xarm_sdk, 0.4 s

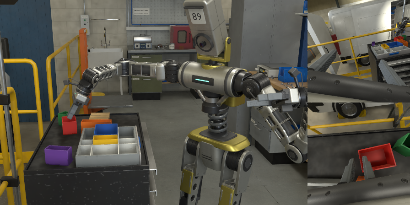R 497 -467 94, 44 -24 -87, -48 -88 0, 20. L 300 361 286, 75 -66 -7, -63 -66 -41, 110. Base. Camera 1313 911 586, -68 -68 -27, -71 70 0
right.set_servo_cartesian([497.3, -467.0, 93.9, -179.8, -30.0, -28.8])
right.set_gripper_position(157)
left.set_servo_cartesian([300.2, 360.9, 286.0, -99.7, -65.3, -122.8])
left.set_gripper_position(850)
base.move(0.0, 0.0, 0.0)

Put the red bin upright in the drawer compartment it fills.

right.set_servo_cartesian([499.5, -470.5, 90.7, -179.8, -30.1, -28.6])
left.set_servo_cartesian([300.1, 361.0, 286.1, -99.6, -65.3, -122.9])
